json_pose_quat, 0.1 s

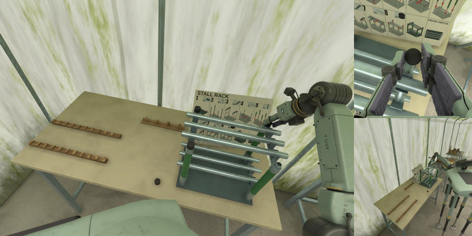R 705 393 318, 10 45 -89, 98 -22 0, 25. Base. Camera 145 63 781, 28 66 -70, 94 -32 9
{"arm": {"position": [0.705, 0.393, 0.318], "rotation": [0.147, -0.758, -0.608, -0.186], "gripper": 0.025}, "base": [0.000, 0.000, 0.000]}

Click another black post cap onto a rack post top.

{"arm": {"position": [0.705, 0.393, 0.315], "rotation": [0.146, -0.759, -0.608, -0.182], "gripper": 0.037}}
